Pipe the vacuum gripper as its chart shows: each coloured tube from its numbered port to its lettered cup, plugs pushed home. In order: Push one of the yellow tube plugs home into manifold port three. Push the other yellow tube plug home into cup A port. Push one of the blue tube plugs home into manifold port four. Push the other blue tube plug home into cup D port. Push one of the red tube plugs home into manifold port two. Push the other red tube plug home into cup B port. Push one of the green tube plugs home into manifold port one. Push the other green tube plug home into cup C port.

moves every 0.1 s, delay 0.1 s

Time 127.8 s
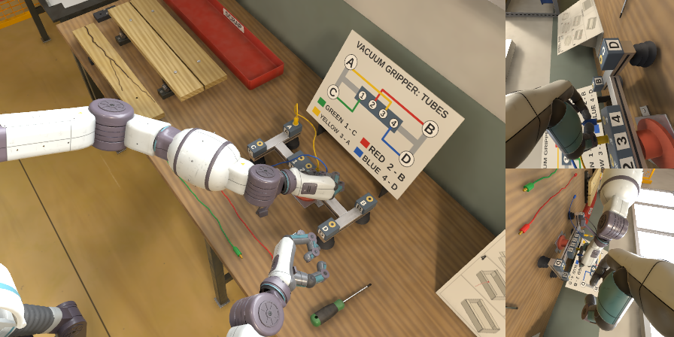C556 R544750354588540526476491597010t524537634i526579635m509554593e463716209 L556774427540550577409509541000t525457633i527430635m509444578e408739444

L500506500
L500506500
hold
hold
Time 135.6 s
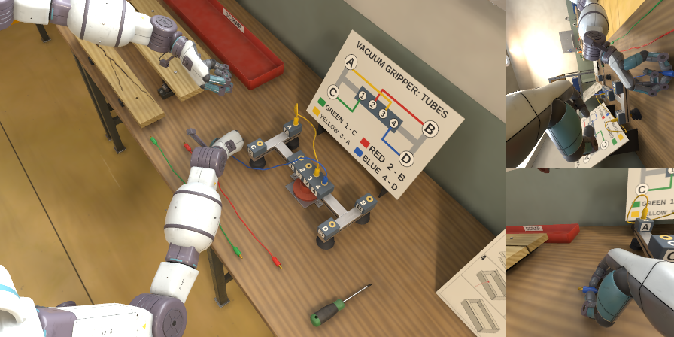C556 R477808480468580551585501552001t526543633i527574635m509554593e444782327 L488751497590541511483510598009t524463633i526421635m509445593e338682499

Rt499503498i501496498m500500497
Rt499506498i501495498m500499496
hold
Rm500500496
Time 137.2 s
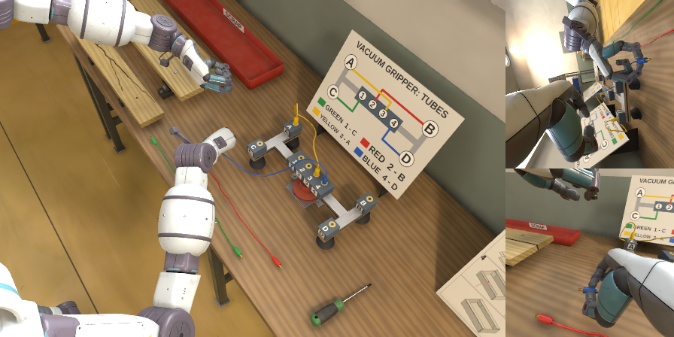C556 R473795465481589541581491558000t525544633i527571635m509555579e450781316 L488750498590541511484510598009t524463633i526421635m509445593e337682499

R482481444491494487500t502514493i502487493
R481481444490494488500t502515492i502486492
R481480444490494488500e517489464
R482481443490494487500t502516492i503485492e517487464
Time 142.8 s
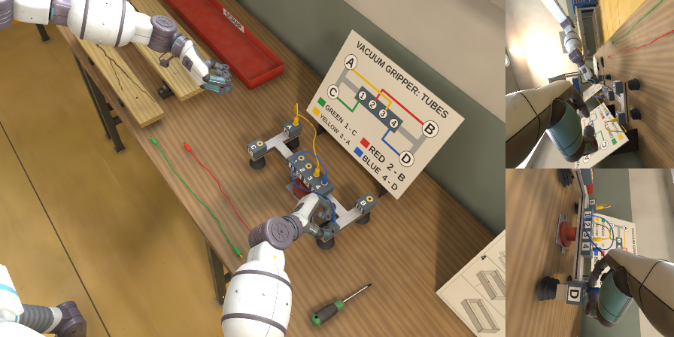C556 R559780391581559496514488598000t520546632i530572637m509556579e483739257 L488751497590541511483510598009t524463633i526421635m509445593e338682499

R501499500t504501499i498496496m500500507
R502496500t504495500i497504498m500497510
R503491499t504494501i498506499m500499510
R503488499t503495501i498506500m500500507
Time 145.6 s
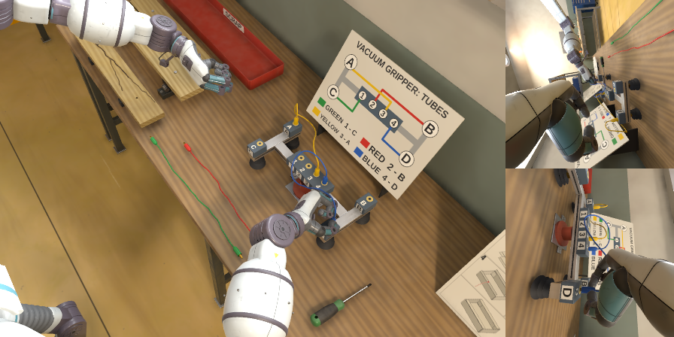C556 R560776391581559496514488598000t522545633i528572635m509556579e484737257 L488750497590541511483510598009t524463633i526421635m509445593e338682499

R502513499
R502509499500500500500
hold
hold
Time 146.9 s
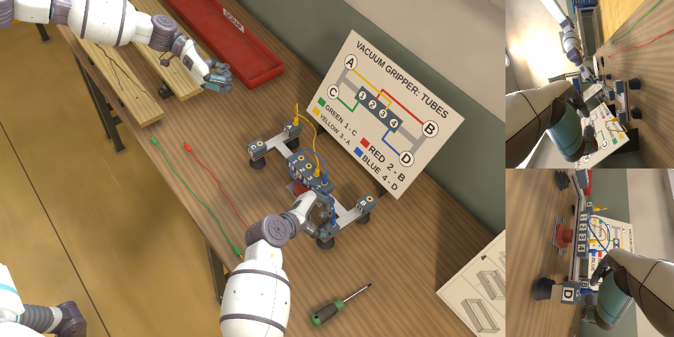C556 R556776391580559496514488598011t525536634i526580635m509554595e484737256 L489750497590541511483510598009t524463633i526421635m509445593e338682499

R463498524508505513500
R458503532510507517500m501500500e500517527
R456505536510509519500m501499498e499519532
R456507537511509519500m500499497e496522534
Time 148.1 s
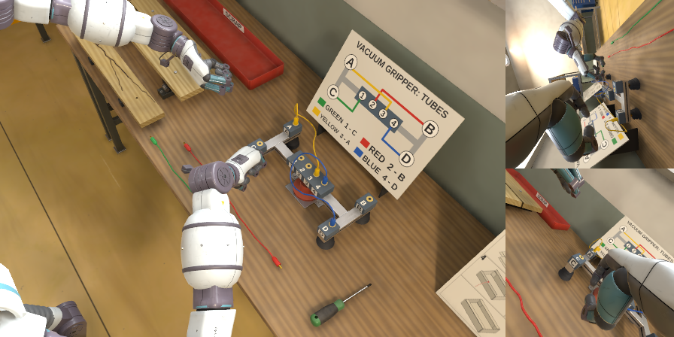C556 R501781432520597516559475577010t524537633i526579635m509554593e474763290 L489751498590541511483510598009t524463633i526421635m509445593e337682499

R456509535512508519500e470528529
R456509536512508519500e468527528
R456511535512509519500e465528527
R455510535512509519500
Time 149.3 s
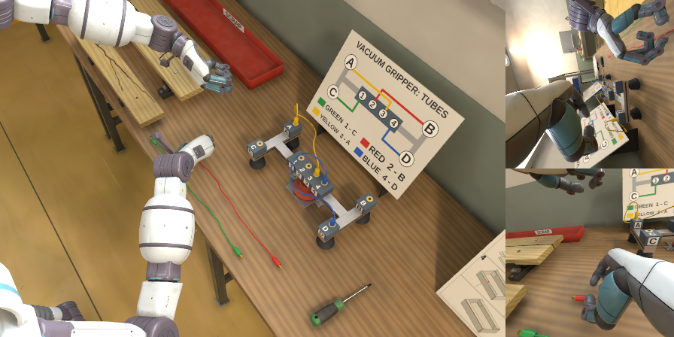C556 R454801471468577555587502548010t524537633i526579635m509554593e439789315 L489751497590541511483510598009t524463633i526421635m509445593e338682499

R499505501501500500500
hold
hold
R497500503
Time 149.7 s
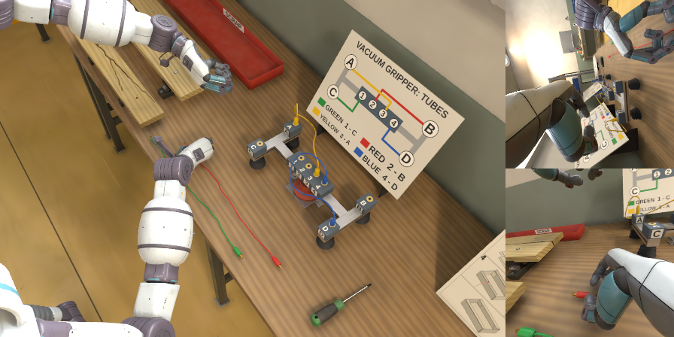C556 R453804472467576556587502548010t524537633i526579635m509554593e437790315 L489751498590541511483510598009t524463633i526421635m509445593e337682499

R494501507
R493503508
R495505507
R497508505
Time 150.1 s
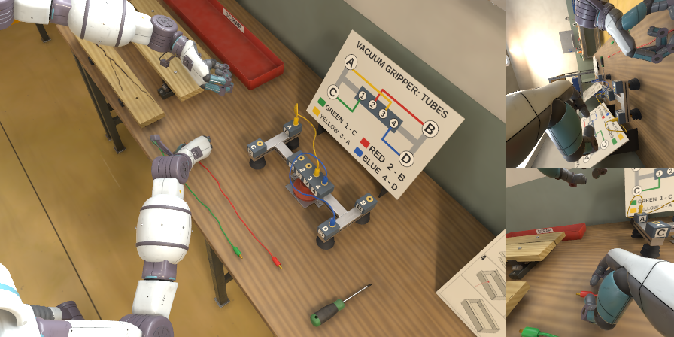C556 R451805475467576557587502548010t524537633i526579635m509554593e436790317 L489751497590541511483510598009t524463633i526421635m509445593e338682499

R499509503
R499509501
R499508500
hold
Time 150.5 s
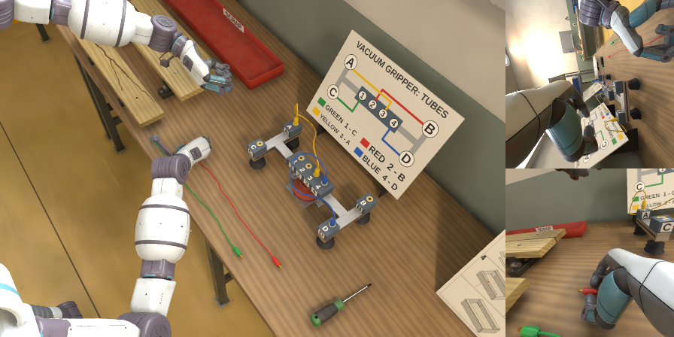C556 R451808476467576557587502548010t524537633i526579635m509554593e434790318 L489751497590541511483510598009t524463633i526421635m509445593e338682499

hold
Rt499502501i500497501
R500505500t499504501i500496501
hold
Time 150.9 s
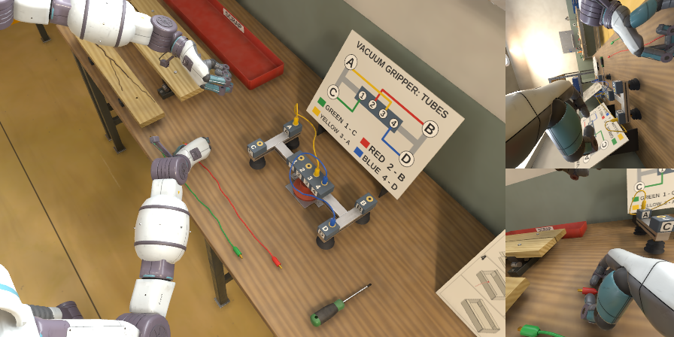C556 R451808476467576557587501548009t525537633i526579635m509554593e434790318 L488751497590541511483510598009t524463633i526421635m509445593e338682499

Ri500495500
Rt499503500i500495500
Ri501495500
Rt499503500i501495500
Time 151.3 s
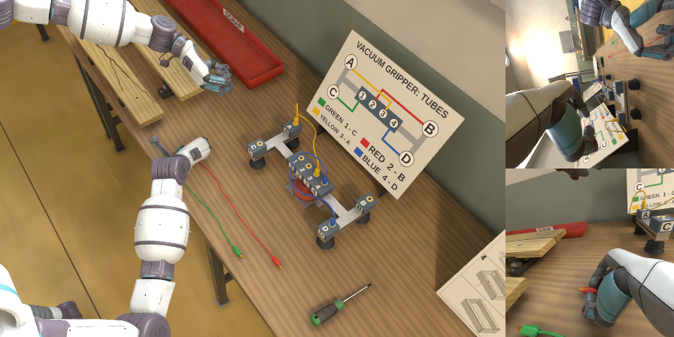C556 R451808476467576557587501548003t525541633i527574635m509554593e434791318 L488751497590541511483510598009t524463633i526421635m509445593e338682499

Rt499500500i500499500
Rt499503499i500497499m500500498
Rt499506497i501494497m500499496
hold
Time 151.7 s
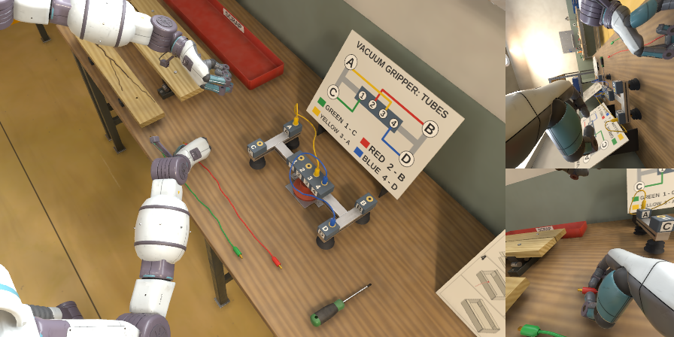C556 R451809476467576557587501548001t526541633i527571635m509554593e434791318 L488751497590541511483510598009t524463633i526421635m509445593e338682499

R500505500m500500496
Rt499506498m500500496
Rm500500496
hold
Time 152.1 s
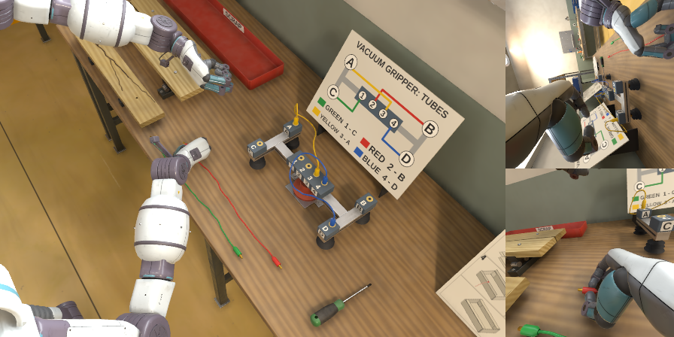C556 R451809476467576557587501548000t526542632i528570635m509554588e434791318 L488751497590541511483510598009t524463633i526421635m509445593e338682499

R500500500499499499500t499510496i501491496m500500496
R500491500498498497500t500515494i502486493m500500496
R504478497496497493500t501515493m500500496e518490504
R510467491493495489500m500501497
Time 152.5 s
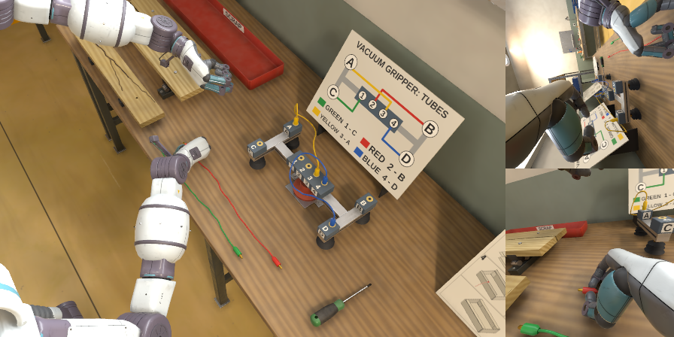C556 R450808476468577555587501550000t525543633i527570635m509554583e435790319 L489751498590541511483510598009t524463633i526421635m509445593e337682499

R519466479490493484500t501513494i502489494m500501497
R529471468487491480500t502514493i503487493m500501498
R536474461486491478500t502516492i503486492m500501498e547471480
R538476459485490477500m500501499e548468477
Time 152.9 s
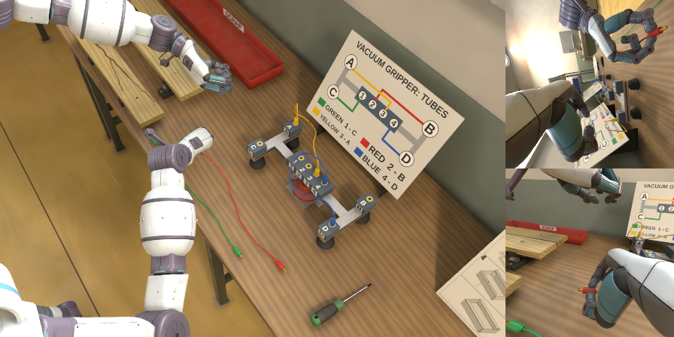C556 R459795467483589542581488558000t525543633i527570635m509555579e449782317 L488751498590541511483510598009t524463633i526421635m509445593e337682499

R538476459485490477500e544467476
R538477459485490477500e540467476
R539478462485490477500e537466476
R541481466485490477500e533466478
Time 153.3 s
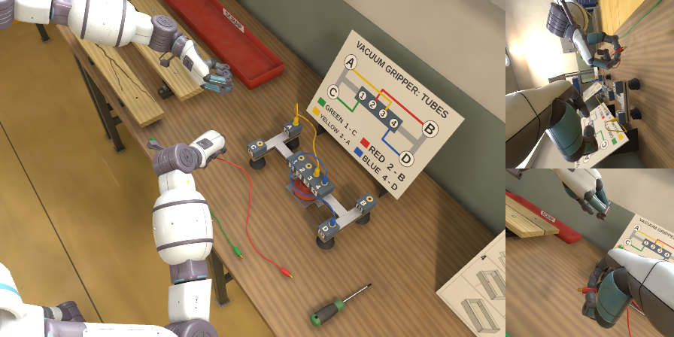C556 R476785449512597522565476572000t525543633i530570635m509556578e467769306 L489751498590541511483510598009t524463633i526421635m509445593e337682499

R544483472485491478500e529467481
R545486478486492480500t502514493i500487493e525469484
R545489483487492480500t502513494i500489494e521471486
R546490486488492481500t502508496i500493497m500501499e518473487
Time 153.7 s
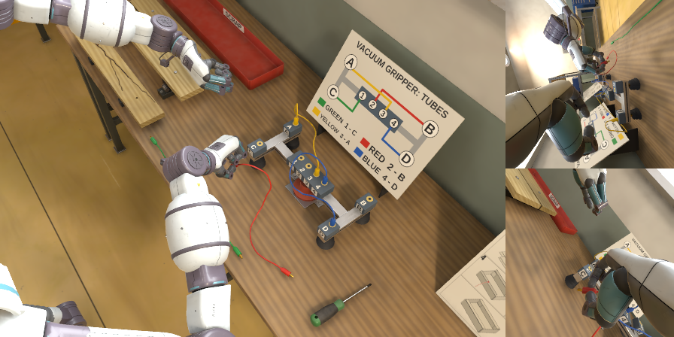C556 R495777436541591506546474585000t525543633i529570635m509556578e479755298 L489751497590541511483510598009t524463633i526421635m509445593e337682499

R547491487488492481500t501507497i501494498e516475487
R547492487488492481500t501508496i501493497e514476487
R547493490489492481500t501510495i501491495m500499501e512478489
R547493494489493482500t501509496i501492496e511480493
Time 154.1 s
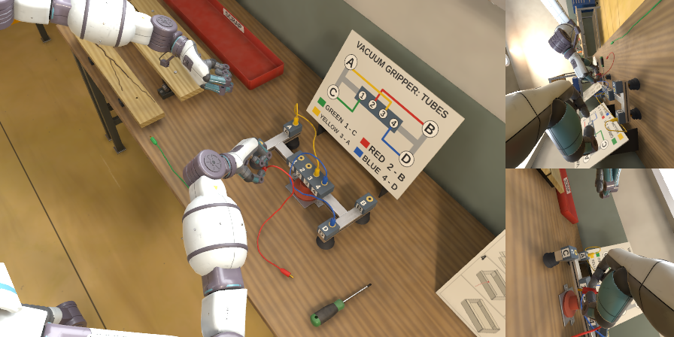C556 R516773430566575497528479594000t525543633i527570636m509557577e486744292 L489751497590541511483510598009t524463633i526421635m509445593e338682499

R542498502491494486500t501508496i501493496e508486501
R535501512495496491500t502510496i502492496e505492510
R531502519497497494500t502511495i502490495e502494517
R528504522497497495500t502513494i502489494e501496521
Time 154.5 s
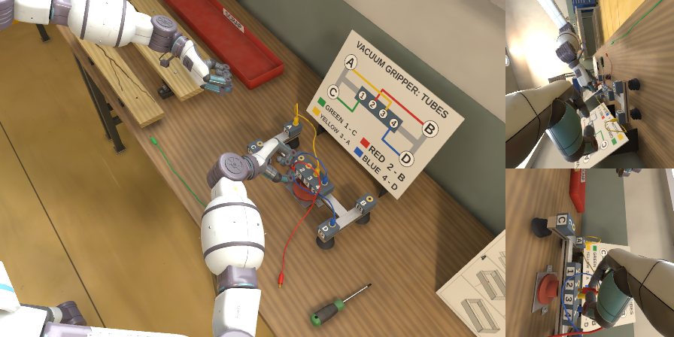C556 R535770430580559494517487598000t525543633i527570635m509556578e490738293 L489751497590541511483510598009t524463633i526421635m509445593e337682499

R525503521498498496500t502514493i502487493e500496521
R519505517499499497500t501516492i503485492e500498517
R512501511500499498500
R504501505
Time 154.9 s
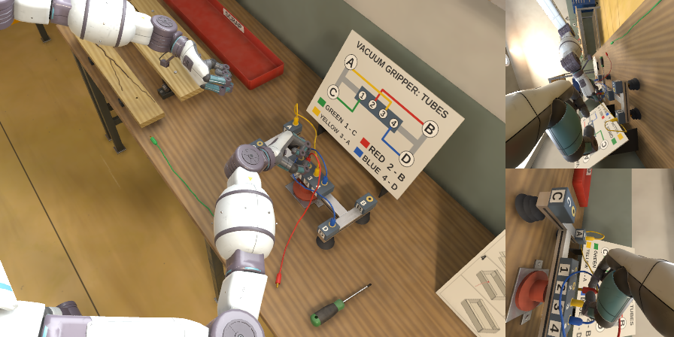C556 R547771438584553494514490599000t525543633i527570635m509556579e490736301 L489751498590541511483510598009t524463633i526421635m509445593e337682499

Rt501515493i502486493
Rt500511495i501490495m500501499
Rt500508497i501492497
hold
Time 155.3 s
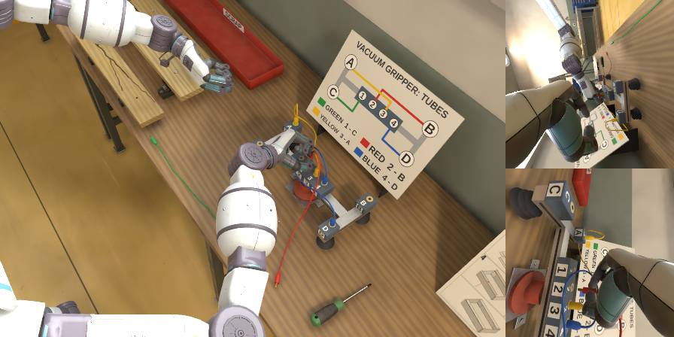C556 R548771439585553495513490599000t525543633i527570635m509556578e490736302 L489751497590541511483510598009t524463633i526421635m509445593e337682499

hold
R500501501m500499501
Rt501509496
hold
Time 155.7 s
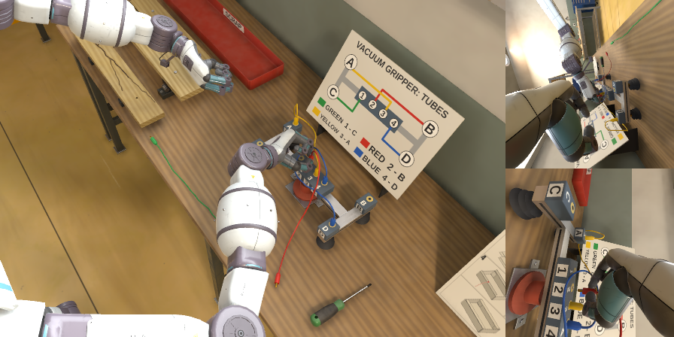C556 R548772440585553495513489599000t524543634i527570636m509556578e490736302 L489751498590541511483510598009t524463633i526421635m509445593e337682499

hold
R499503501500500502500
R498506501501500503500
R498507501
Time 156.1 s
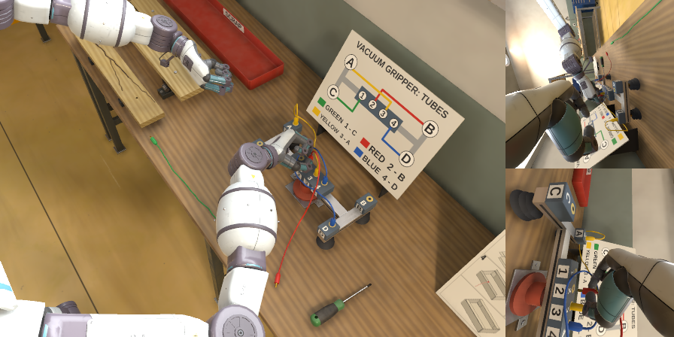C556 R547773440584555495513489599000t524543634i527570636m509556579e490736303 L489751497590541511483510598009t524463633i526421635m509445593e337682499

R500507500500500501500
R500505500
R500505500
hold
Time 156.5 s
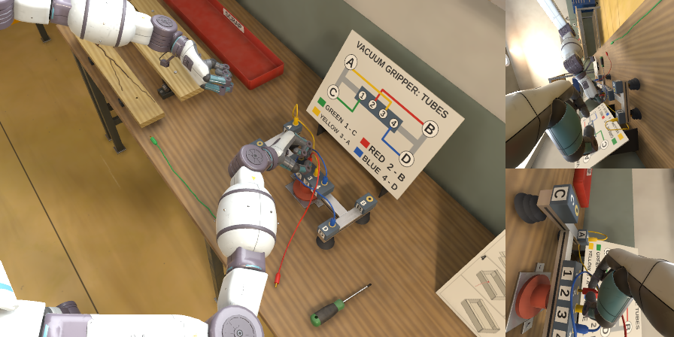C556 R547775440583556495513489599000t524543634i527570636m509556579e490737303 L489751497590541511483510598009t524463633i526421635m509445593e337682499

hold
Rt501511495i502490495
Rt501510496i502491495
R501502499t501512495i502489494
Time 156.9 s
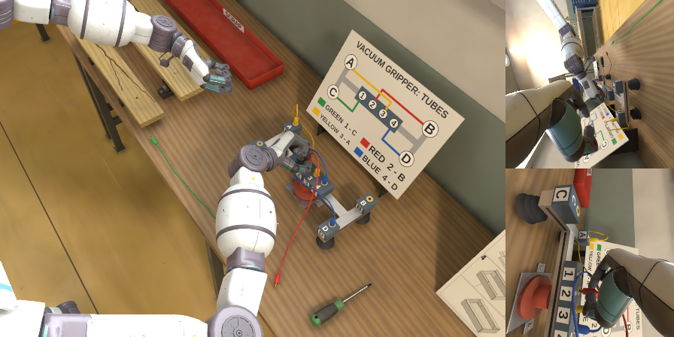C556 R547776440583556495513489599000t524543634i527570636m509556579e490738303 L489751497590541511483510598009t524463633i526421635m509445593e337682499

R501505499t502514494i502487493
R502509499t502515493i503486492
R501512499t503516492i503485491
R501513499t503517492i503484491
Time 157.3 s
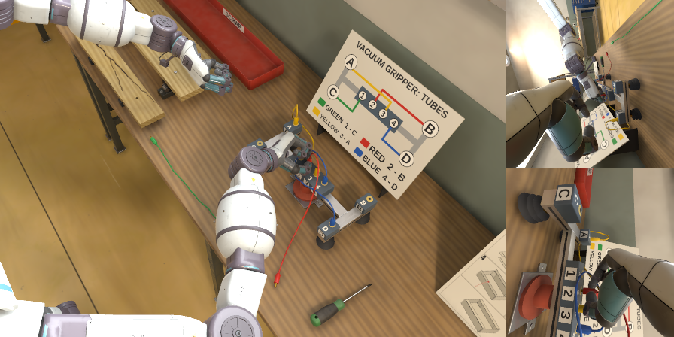C556 R547777440583556495513489598000t523543634i528570636m509556579e489738303 L488751497590541511483510598009t524463633i526421635m509445593e337682499

R501514499
R501514499t505516492
hold
hold
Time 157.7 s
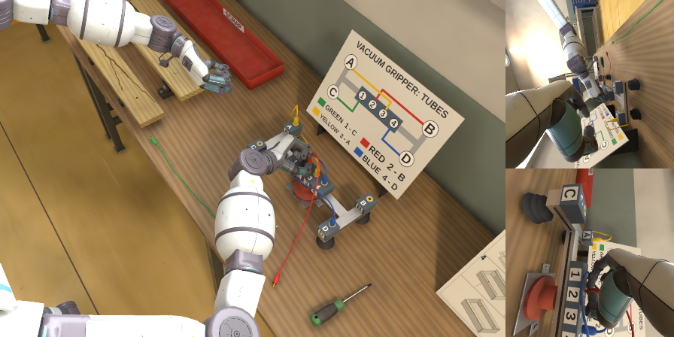C556 R547779440583556495513489598000t520544633i531570637m509556579e488740303 L488751497590541511483510598009t524463633i526421635m509445593e338682499

hold
R501505499
R501502500t506511495i499488492m500500503
R502500500t504502498i497497496m500500507
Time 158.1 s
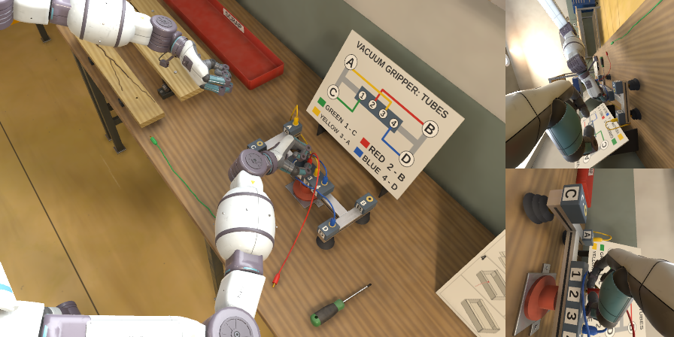C556 R547779440583556495513489598000t520544633i531570637m509556579e488740303 L488751497590541511483510598009t524463633i526421635m509445593e338682499

R502497500t504496500i496505498m500499513
R503492500t504496501i497507499
R503489499t503496501i498507500
R502493499t502497501m500500503
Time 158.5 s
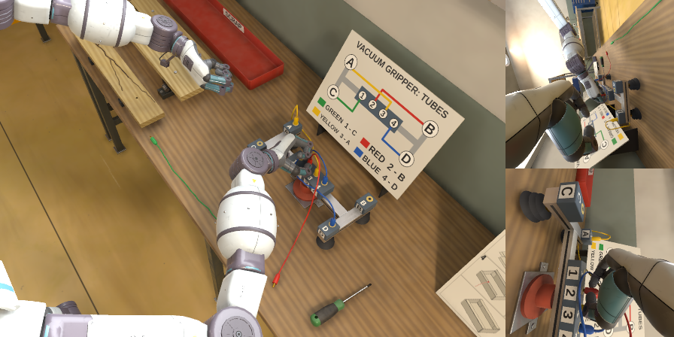C556 R548777440583556495513489599004t524541633i527575635m509554591e489739303 L489751498590541511483510598009t524463633i526421635m509445593e337682499

Rt500499500i499501500
Ri500499500
Rt499504500
R500500500t499506500i500496500
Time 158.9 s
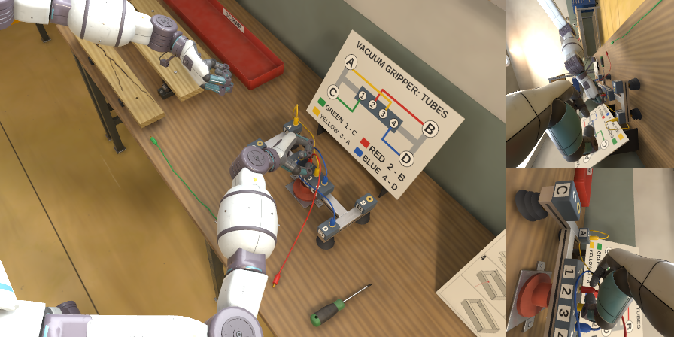C556 R548776440583556495513489599006t525539633i526577635m509554593e489738303 L489751497590541511483510598009t524463633i526421635m509445593e337682499

Ri501496500
Rt500499500i501496501
Rt500499499i500499500
Rt501505497i501494497m500500498
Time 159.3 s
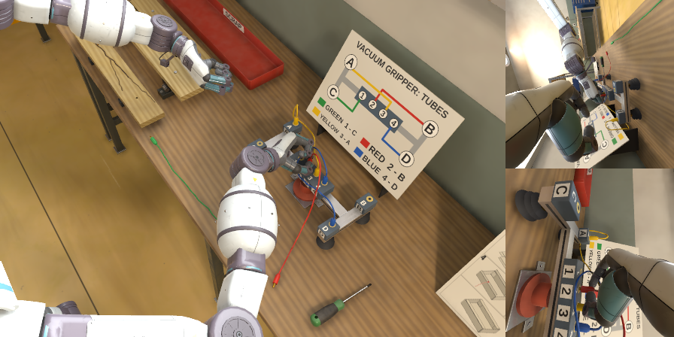C556 R548776440583556495513489599002t524542634i527574636m509554593e489738303 L489750497590541511483510598009t524463633i526421635m509445593e337682499

Rt502513494i502489494m500499496
Rt501514494i502488494
Rt501513494m500500496
Rt501510496i501491496m500500496
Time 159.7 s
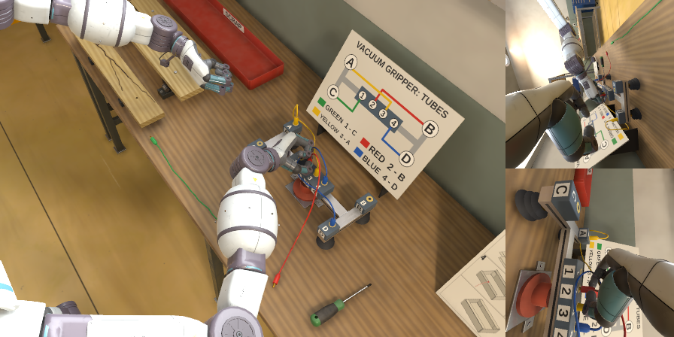C556 R548776440583556495513489599000t524544632i527572634m509553589e489738303 L489751497590541511483510598009t524463633i526421635m509445593e337682499

Rm500500496
Rm500500496
Rt502511495i502490495m500500496
R500501500t501509496i501492496m500500496
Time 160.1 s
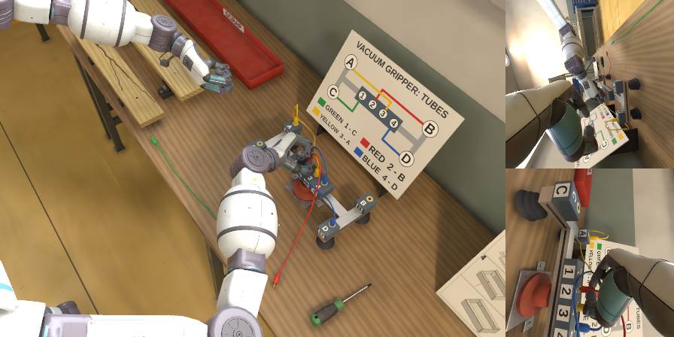C556 R548776440583556495513489599000t524544633i527572635m509554584e489738303 L489751498590541511483510598009t524463633i526421635m509445593e337682499

R500504500t501507497i501494497m500500496
R500507500
R500510500i501493497m500501498e500501500
R500512499t502509496i502491496m500502498
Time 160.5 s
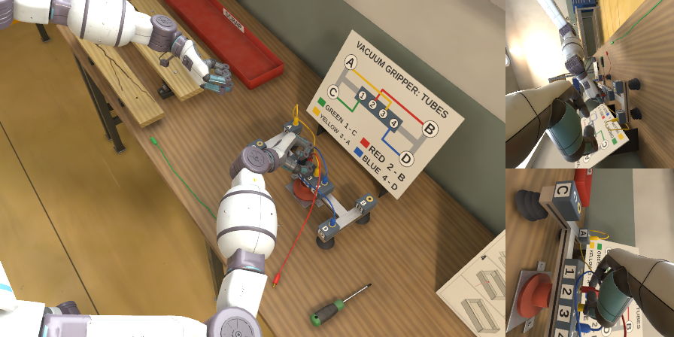C556 R548776440583556495513489598000t523545632i527573635m509554580e489738303 L488750497590541511483510598009t524463633i526421635m509445593e337682499

R501512499t503510496i502489495
R501510500t504512495i502488494
Rt504513494i502487494
Rt505515493i503486493
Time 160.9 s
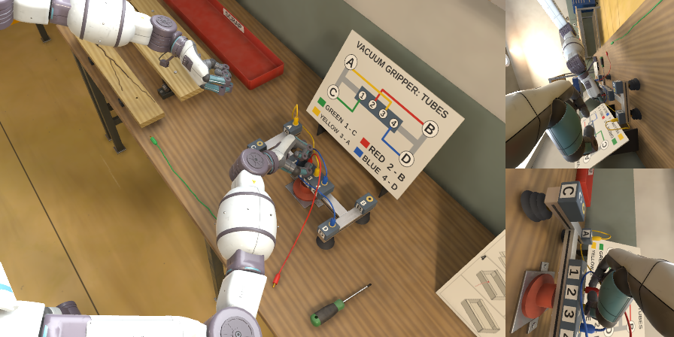C556 R548778440583556495513489598000t522545632i527572634m509556578e489739303 L488750497590541511483510598009t524463633i526421635m509445593e337682499

hold
hold
hold
hold
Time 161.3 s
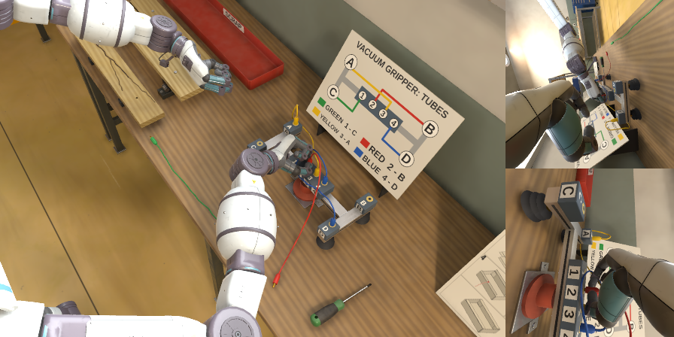C556 R548778440583556495513489598000t522545632i529572635m509556578e489739303 L488751497590541511483510598009t524463633i526421635m509445593e338682499

hold
R501508499
R500509498
R500510498
R500510498
R500509498
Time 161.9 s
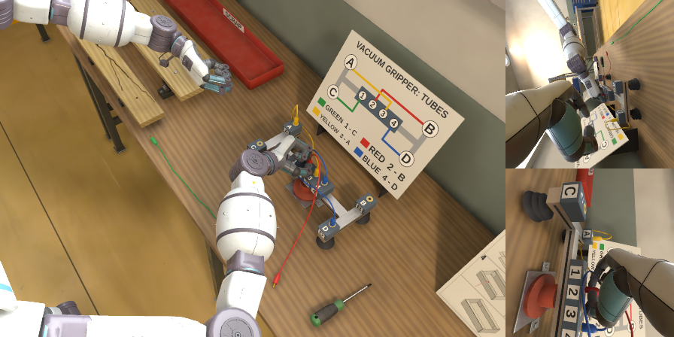C556 R548779439583556495513489598000t522546632i528572635m509556578e489739302 L488751497590541511483510598009t524463633i526421635m509445593e337682499

hold
R499508498
R499509498
hold
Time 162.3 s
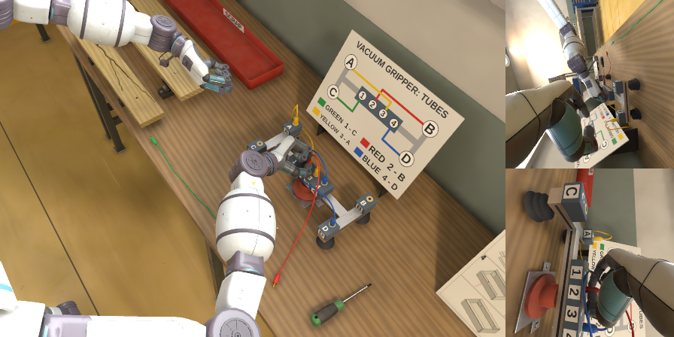C556 R547779439583556495513488598000t522546632i528573635m509556578e489740302 L488751497590541511483510598009t524463633i526421635m509445593e337682499

hold
R500507498t504512494i501487493m500500501
R500505498t503504498i500494497m500499506
R500503498t503494501i499503499m500501509
R499500499t503491502i499506500m500499512
R495497499t502490502i498507500m500499509
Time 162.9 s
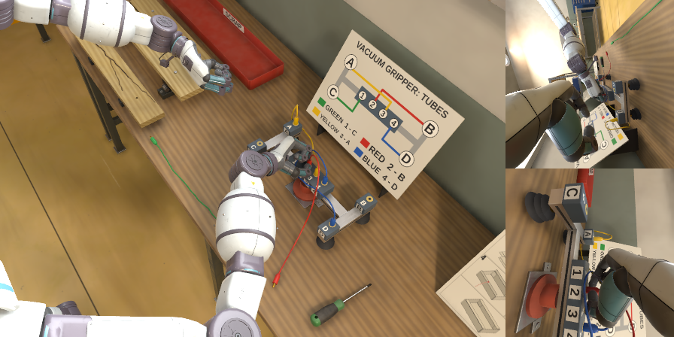C556 R547780439583556495513489598000t522545632i527574635m509555584e489740302 L488751498590541511483510598009t524463633i526421635m509445593e337682499

R491492500t500494501 L501500498
R485490499t500498500i499504501 L504503487497498504500
R483489494 L508508473493496509500e513487497
R490490474500499499500 L513511457489494514500
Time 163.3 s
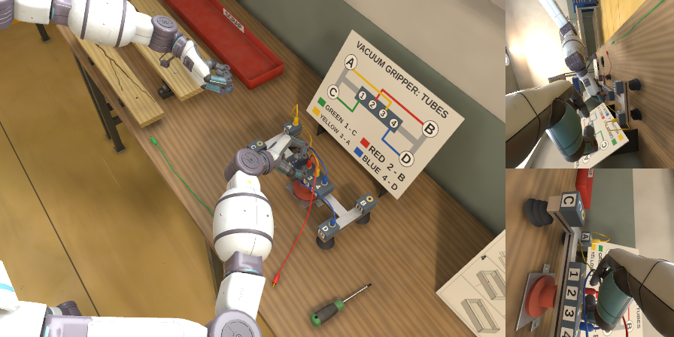C556 R543777439583556495513489599010t524537634i526580635m509554592e489739301 L489751496589543511482511598009t524463633i526421635m509445593e338681499

R501490451500498498500i499500500e505490450 L516514447487492518500
R508493437499498497500i500498500e505488438 L518516441486492520500
R511492436499498497500e501486437 L518514440485492519500
R510493437499499497500t500501500e497485437 L518516442485491519500
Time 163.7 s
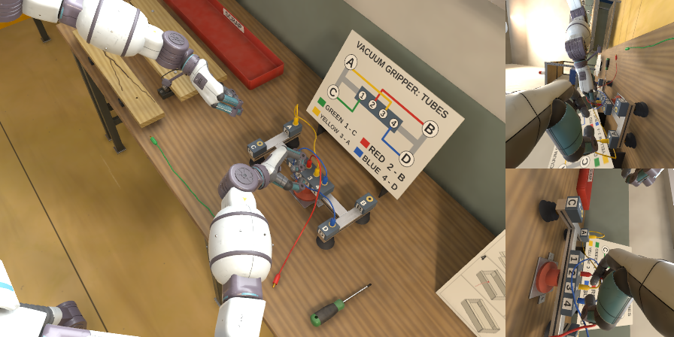C556 R542772422585553497510489599011t524537633i526581636m509554592e490736283 L495757475575565510468523592009t524463633i526421635m509445593e350672496

R510492439499499497500e494482438 L517517445485492519500
R509493439499499498500e491481439 L517517445485492519500
R510493437499498498500e488479439 L518516444486492519500
R511493436499498497500e485477440 L519516443486492519500
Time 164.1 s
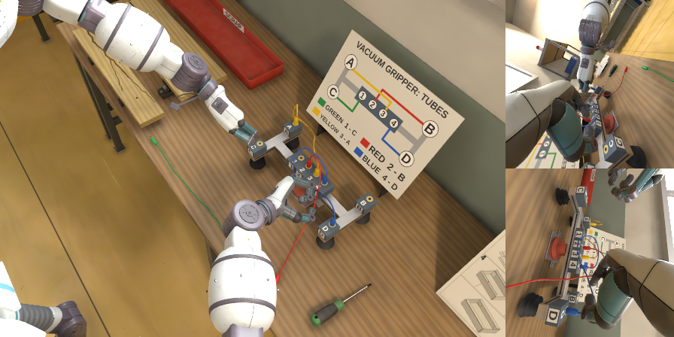C556 R546768396587549498508489599009t524537633i526580636m509554592e488729257 L502765450553585501449531580009t524463633i526421635m509445593e371664487

R511492437500499497500e482475443 L519517444486492519500
R511491438500499497500e479473445 L519517445485492519500
R510492438499498497500e476471447 L519517445485492519500e547502464
R510493438499498497500e474470450 L518519445486492519500e542511467
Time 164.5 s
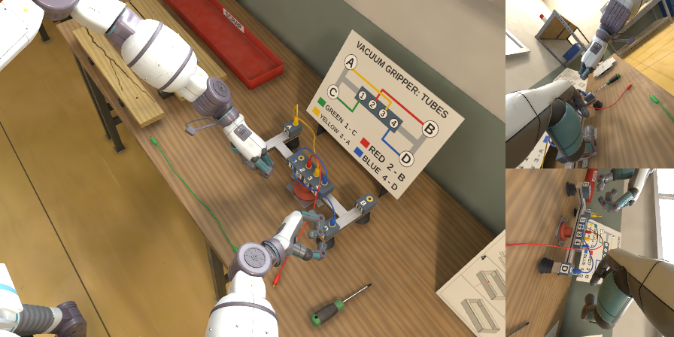C556 R550764368589545500505490599009t524537633i526580636m509554592e480718232 L509772425528595486431530566009t524463633i526421635m509445593e394658472

R509493441499498497500 L518518445486491519500e538517469
R508493451 L518518445485491518500e534522470
R506495463500499499500 L518518445485491518500e531529472
R504498480 L518519445485492518500e528534473
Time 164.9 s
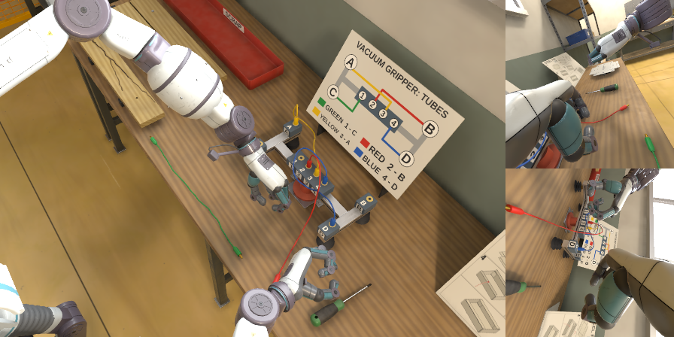C556 R554761344591541502502491600009t524537633i526580636m509554592e469706213 L516780401503594467417521551009t524463633i526421635m509445593e411664457

L517522447485492518500e525540475
L514525452486492517500e519544479
L510528459488492514500e513546484
L503531470492494510500e505546491
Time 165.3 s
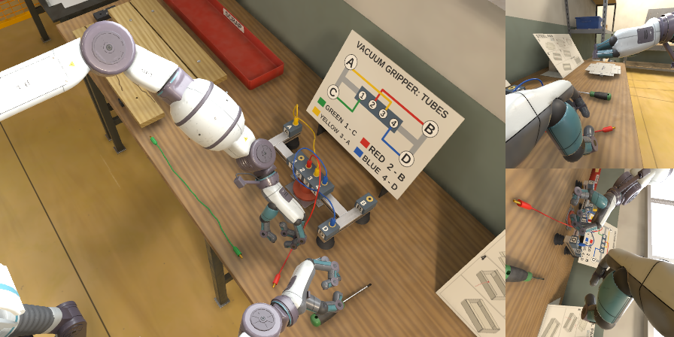C556 R555761339591541503501490600009t524537633i526580636m509554592e467703209 L522789377484583447408506538009t524463633i526421635m509445593e423680445

L497532481495497506500e499544498
L496527489497498503500e496536501
L496522493498498502500e496528502
R500500500 L498511496e497515502
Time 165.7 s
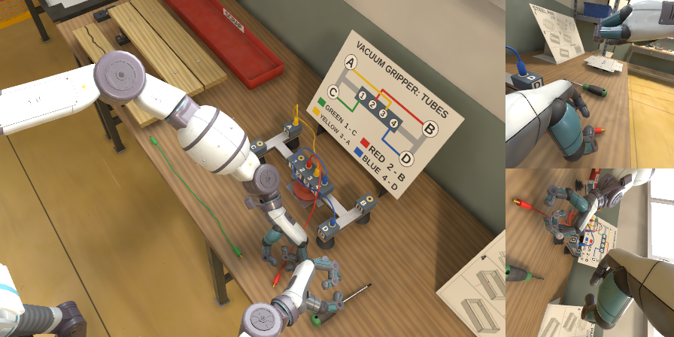C556 R555760339591541503501490600009t524537633i526580636m509554592e467703209 L522801367477576439406498533009t524463633i526421635m509445593e424698442

L499505499e498505501
L500500500e499501500
Le500501500
hold
